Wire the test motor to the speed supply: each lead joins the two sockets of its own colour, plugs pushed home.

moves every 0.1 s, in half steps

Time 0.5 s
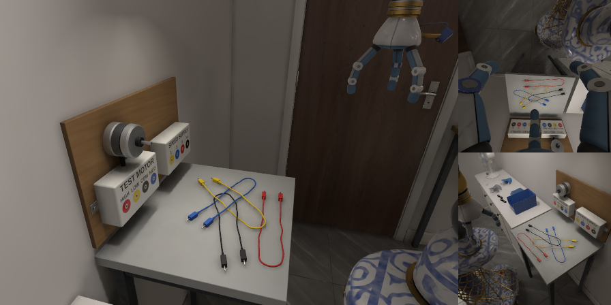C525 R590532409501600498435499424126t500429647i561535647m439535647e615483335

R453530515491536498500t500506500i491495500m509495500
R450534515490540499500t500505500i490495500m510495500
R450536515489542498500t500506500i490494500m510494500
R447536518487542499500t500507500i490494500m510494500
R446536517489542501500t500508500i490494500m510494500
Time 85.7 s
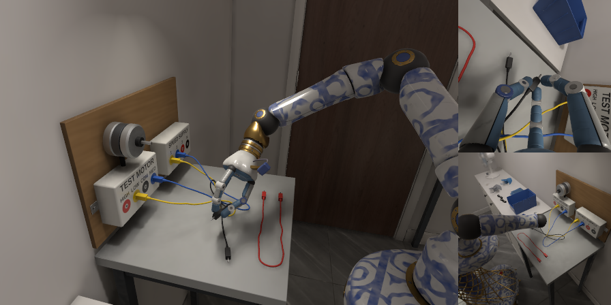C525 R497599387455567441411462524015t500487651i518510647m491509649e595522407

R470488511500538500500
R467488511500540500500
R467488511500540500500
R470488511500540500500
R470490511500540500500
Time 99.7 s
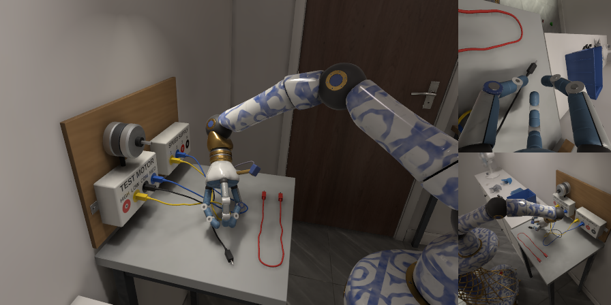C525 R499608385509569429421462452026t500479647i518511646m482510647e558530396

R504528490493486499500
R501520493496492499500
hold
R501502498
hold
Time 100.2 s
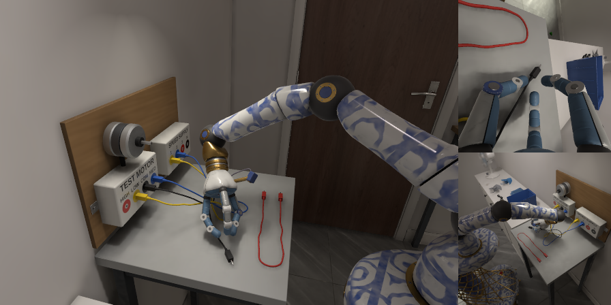C525 R499613383515567427424461448026t500479647i518511646m482510647e555535397

hold
hold
R501500496500498500500
R502502486500494500500
R505506473500490500500
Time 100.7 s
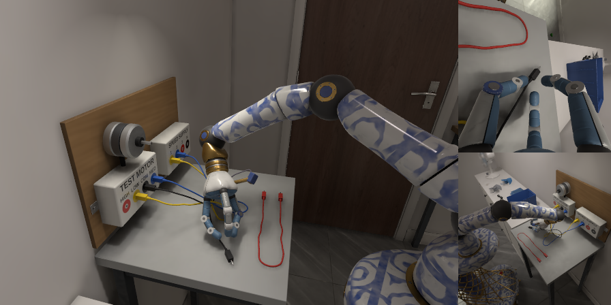C525 R500613381517567427425460446026t500479647i518511646m482510647e555534396

R507512461500486500500
R509518460500486500500
R506522466500488500500
R504524477502492501500
R502520489
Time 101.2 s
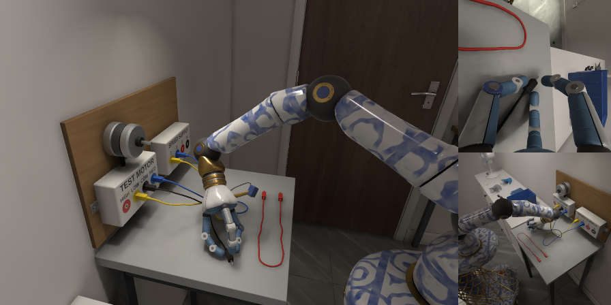C525 R502618373524567430431460439026t500479647i518511646m482510647e552534394

R501514496500498500500
R500508500
R498504499
R498500499
Rt500496501
Rt500496501
Rt500496501
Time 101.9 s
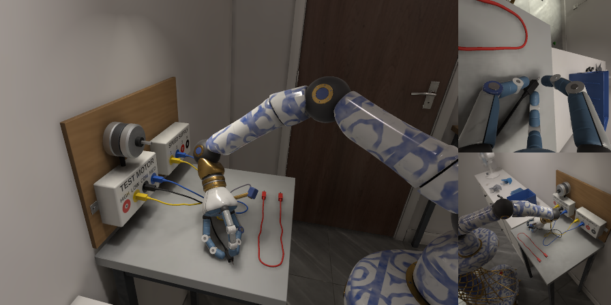C525 R502619373524567430432461439024t500481646i518511646m482510647e552535394

Rt500495502
hold
Rt500506501m511494500
Rt500514502
hold
Rm509494498
Rm514488494
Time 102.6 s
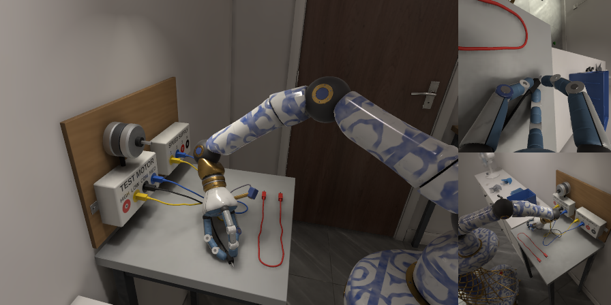C525 R502619373524567430432461439016t500490650i518511646m488511650e552535394

Rm514486493
hold
Rt500506497m511486493
Rt500507497m510486493
hold
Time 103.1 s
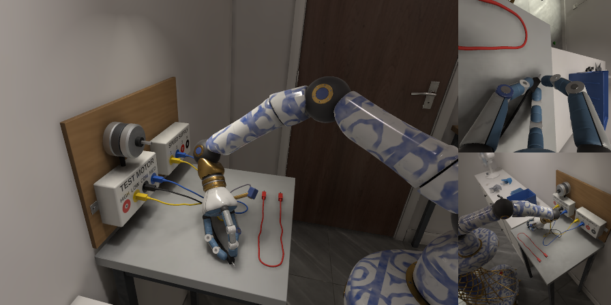C525 R502619373524567430432460439015t500489650i518511646m490510650e552535394

hold
R500486500
R500468503500504500500
R501450511500512500500
R500442521501520498500
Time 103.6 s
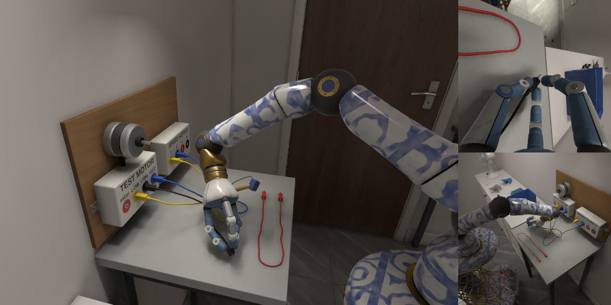C525 R502613374522567429429461441015t500488650i518511646m490510650e554531394

R498444533500530500500
R496454541500536500500
R496468550498538499500
R494478556498538499500
R496486560500538500500
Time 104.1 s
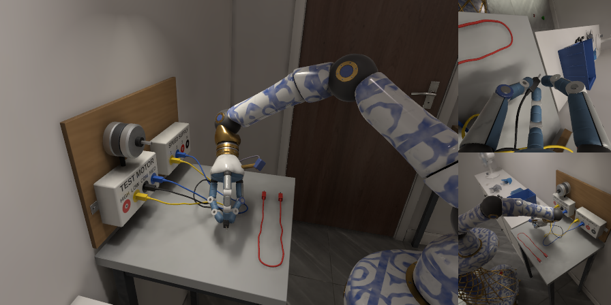C525 R500602386497567426414461468015t500488650i518511646m490510650e564524396

R497488561500538500500
R496490560500538500500
R493492560500540500500
R494492561500540500500
R496492560500538500500
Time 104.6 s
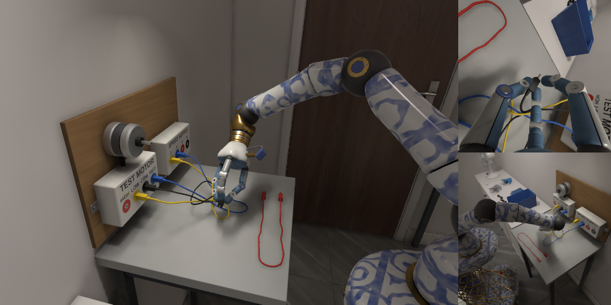C525 R498600402472567431408461500015t500488650i518511646m490510650e572522400

R494492559500538500500
R494490559500538500500
R496490560500540500500
R496490560500540500500
R495492557500538500500
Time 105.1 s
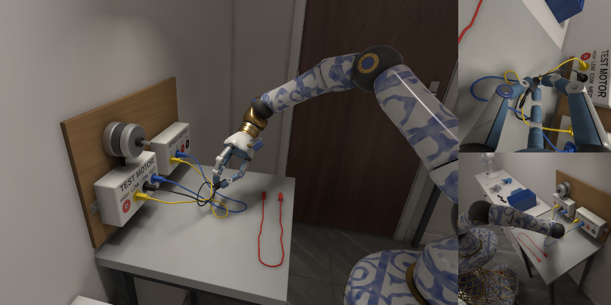C525 R496597418450567445413462532015t500488650i518511646m490510650e578520401

R494492559500538500500
R494492559500538500500
R494490559500540500500
R495490557500540500500
R495490557500538500500
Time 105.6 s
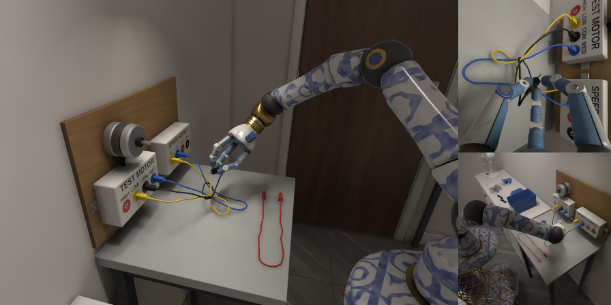C525 R494595434435567465429462560015t500488650i518511646m490510650e582518401

R494492559500538500500
R493492557500540500500
R493490557500540500500
R494490559501538498500
R493492557501538498500
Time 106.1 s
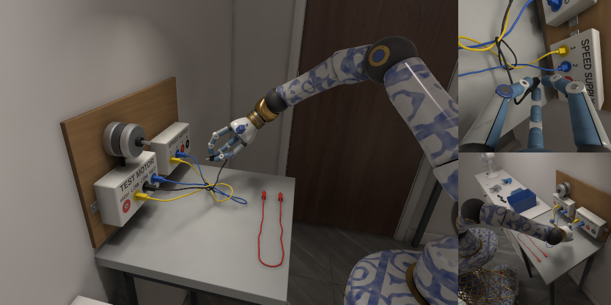C525 R492593450427567488453463580015t500488650i518511646m490509650e583516399

R491492556502540501500
R487492555502540501500
R481492552500538500500
R475496547500536500500
R472498539502532501500
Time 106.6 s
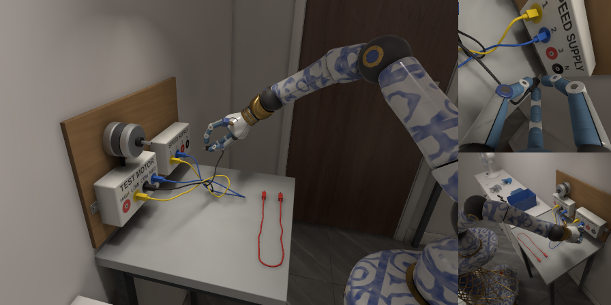C525 R488591463426567511480463591015t500488650i518511646m490509650e579515398

R465500531503526500500
R462502522501520498500
R466504515500512500500
R475504510
R486500504
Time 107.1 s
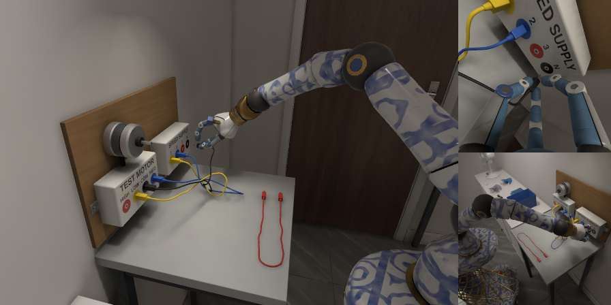C525 R479592469429567522494463593015t500488650i518511646m490509650e571518396

hold
hold
hold
hold
R495500503503500503500
R491500508503498505500
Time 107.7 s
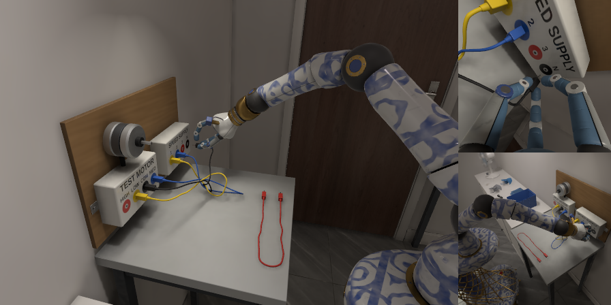C525 R478592469428565523494462592015t500488650i518511646m490509650e570519397

R488498508502498507500
R488498505500498506500
R489498504
R489500504
R490502505
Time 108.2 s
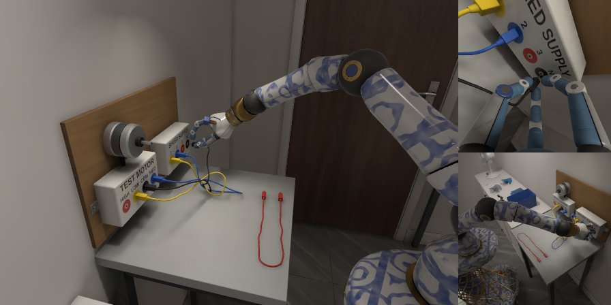C525 R475592470426563522494461592015t500488650i518511646m490509650e570522398

R493504505
R493504505
R493504505
R492502503
R492500503
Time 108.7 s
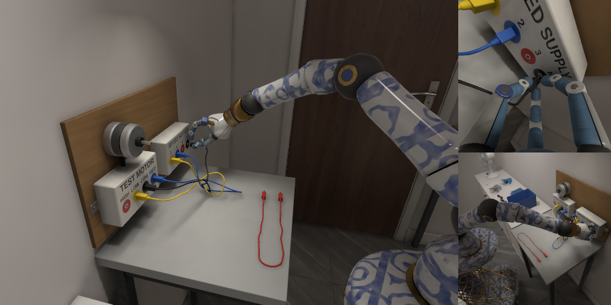C525 R474593471426563522494461592016t500487650i518511646m490509650e568524399

R490498502502500501500
R489498501
R487498502
R487500502
hold
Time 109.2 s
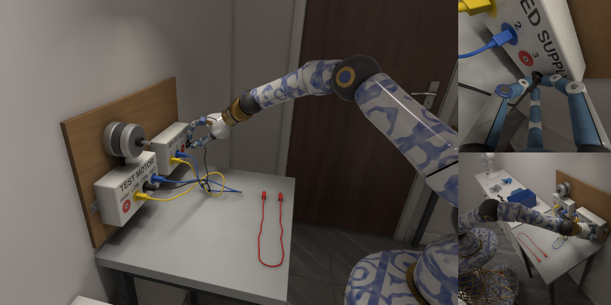C525 R472592472426563522494461592016t500487651i518511646m489508650e567525399

hold
hold
R497500503t500507497m508491495
R502502501t500502499m503497499
R503502500503500505500t500499500m499500500
R506504500504500511500t500499500i501501500m499501500
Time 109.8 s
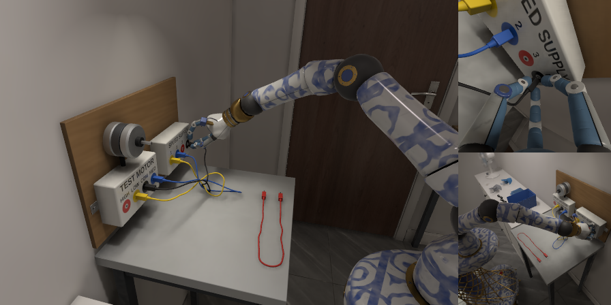C525 R472592472424561523495459591018t500485651i518511646m488509650e568524400

R507508498506500521500t500499500i502501500m498501500
R511512496506498529500t500498499i503502500m498501499
R514512493508498533500t500495498i506503500m494502498
R512510492509496535500t500492497i507504500m493502498
R509508492510496538500t500496497i504502500m496501498
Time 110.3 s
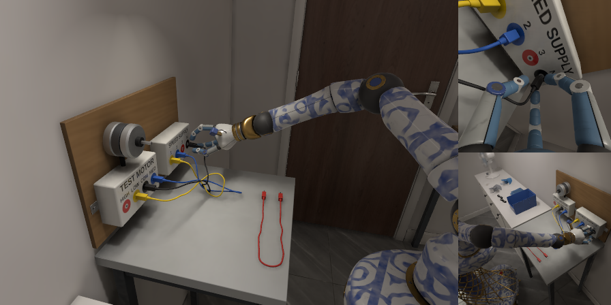C525 R474595470412541525504454589028t500480649i524514646m484510648e590536413

R510506498508496539500t500500498i501500500m499500499
R510504501508498536500i498499500m501499499
R508506499509498532500i497498500
R506506500507498525500t500501499i496498500e528592501
R504506498504498517500t500501500i496498501
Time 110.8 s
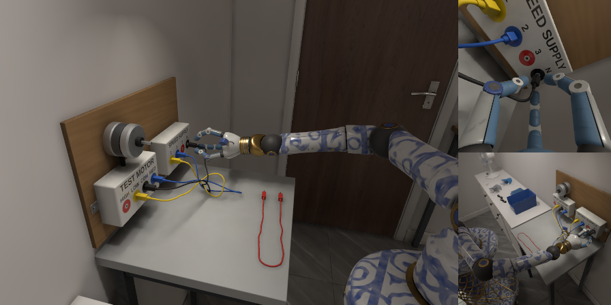C525 R477596471404511526517450585027t500480646i522513646m483510647e607569420

Rt500501500i496498500
R498502499500500503500i496498500
Ri496498500
hold
hold
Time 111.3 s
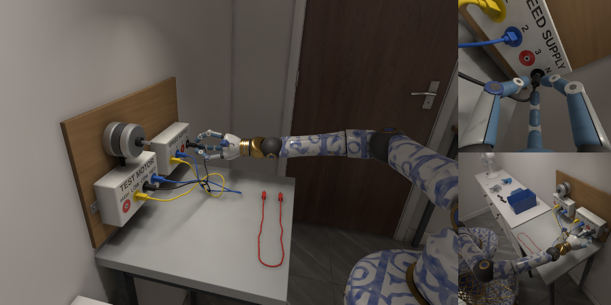C525 R477596471404509526518450585023t500481647i517510647m483510647e608572419

hold
R500500500500500503500t500505500i495497500m505497500
R502502501
Rt500505500i495497500m505497500
R502500501500498500500t500505500i495497500m505497500
Rt500505500i495497500m505497500
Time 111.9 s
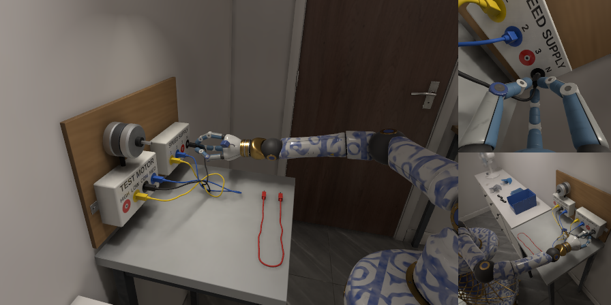C525 R477596471404508525518450585010t500487647i511507647m489507647e608572419

R499498502t500505500i495497500m505497500
R496496502t500505500i494497499m505497499
R495494503t500503499i495497498m504497498
R488496505t500510495i488493493m513493493
R482498506t500516491i481489487m520489487
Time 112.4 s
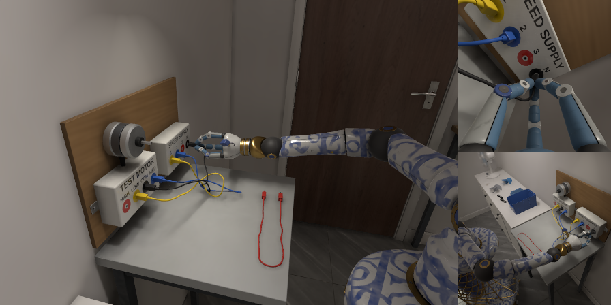C525 R477595471403508525518450585003t500490648i508505648m491504647e607571420

R476500506t500517490i479488485m522488485
R472500505
R466502502
R461502506
R455502506
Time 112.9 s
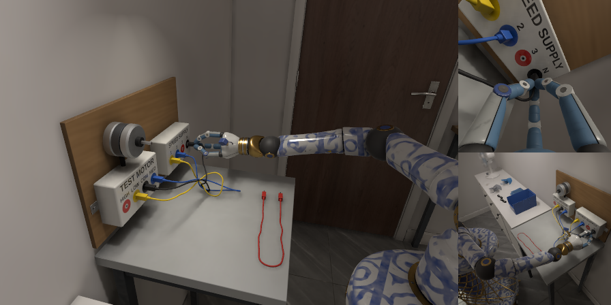C525 R476595472404508525518450585001t500491646i507504647m492504647e604570420

R457502507
R454502508
R457502507500500500500
R468504504
R477504502
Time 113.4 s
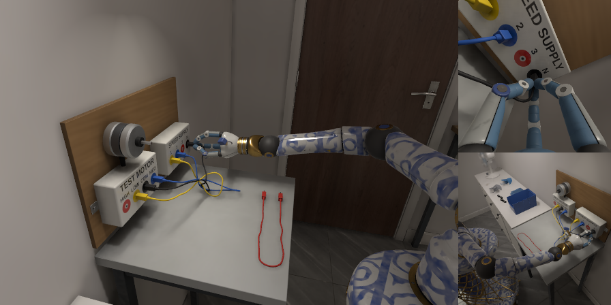C525 R475595472404508525518450585002t500490646i507503646m492503646e604570420

R489504498
R495502496
R500502494
R500502494
R501500496
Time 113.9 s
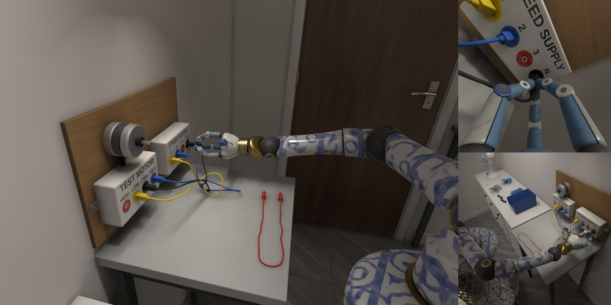C525 R475595472404508525518450585001t500492646i507505647m492505647e606571420

hold
hold
Rt500513493i482489488m519489487
Rt500503497i493495494m508495494
Rt500492499i506503498m495502498
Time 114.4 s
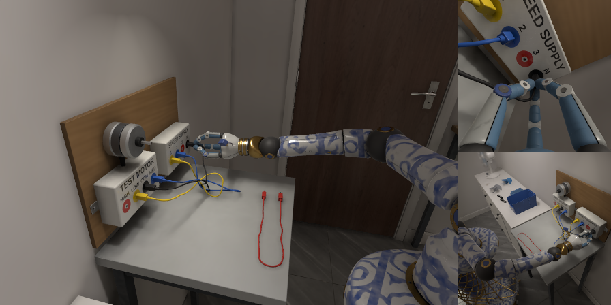C525 R476595471404508525518450585002t500491646i507504647m492505647e606571420

Rt500488500i510506499m490505499
Rt500488501i511507501m489506500
Rt500491501i508504501m493504501
Rt500494501i503501501
Rt500497500
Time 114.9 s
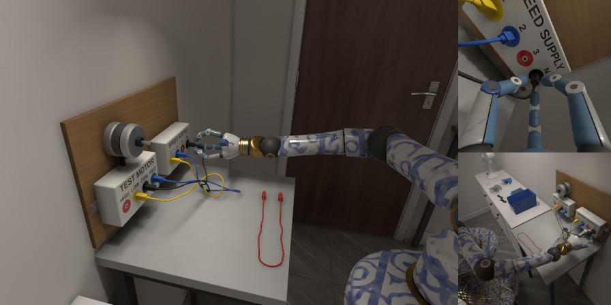C525 R476595471404508525518450585027t500477647i518510646m482510646e606571420

hold
Rt500501500
R505498497498498499500
R518496494500496494500t500502500
R532494494498492487500
R543490493496488480500t500502500
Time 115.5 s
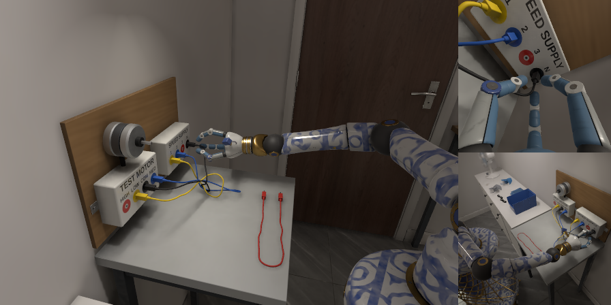C525 R479595470403512522513450586026t500478647i518510647m482510646e608564420

R548486491495484475500
R548484491497482470500
R543478490495482466500
R538472490496484465500
R533474484497492463500
